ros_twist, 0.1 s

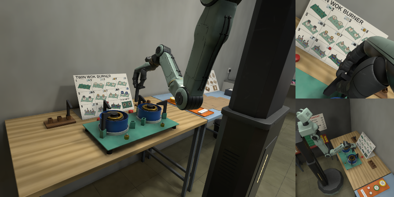R 552 -67 254, 2 14 -99, 100 2 3, 6, tips 20 43 148, 31 68 149, 8 68 150, -14 52 67. Base. Camera -247 589 503, 70 -65 -30, -66 -75 10

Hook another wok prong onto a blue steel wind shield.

twist: {linear: {x: -0.145, y: 0.041, z: -0.005}, angular: {x: 0.07, y: -0.02, z: 0.68}}
gripper: {position: 0.000}
thumb: {thumb_x: 0.000, thumb_y: 0.000, thumb_z: 0.000}
index: {index_x: 0.000, index_y: 0.000, index_z: 0.000}
middle: {middle_x: 0.000, middle_y: 0.000, middle_z: 0.000}
ring: {ring_x: 0.000, ring_y: 0.000, ring_z: 0.000}
cmd_vel: {linear: {x: 0.000, y: 0.000}, angular: {z: 0.00}}
